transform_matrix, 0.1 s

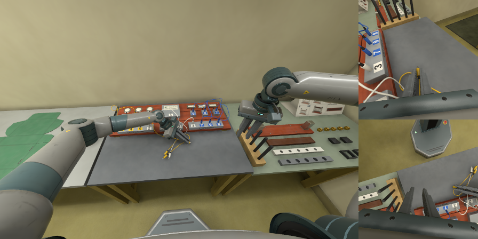R 433 -322 242, 0 0 -100, 42 91 0, 26. L 564 -91 20, -22 -67 -71, -95 32 0, 11. Base. Camera 135 -8 682, 68 -5 -73, -8 -100 0
right matrix: -0.906 0.422 0.002 0.433 0.422 0.906 0.003 -0.322 -0.001 0.003 -1.000 0.242; gripper: 0.026
left matrix: -0.224 -0.949 -0.223 0.564 -0.671 0.316 -0.670 -0.091 0.706 0.000 -0.708 0.020; gripper: 0.011
base: 0.000 0.000 0.000

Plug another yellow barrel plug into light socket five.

left matrix: -0.225 -0.949 -0.222 0.564 -0.673 0.316 -0.669 -0.091 0.705 -0.001 -0.709 0.019; gripper: 0.000
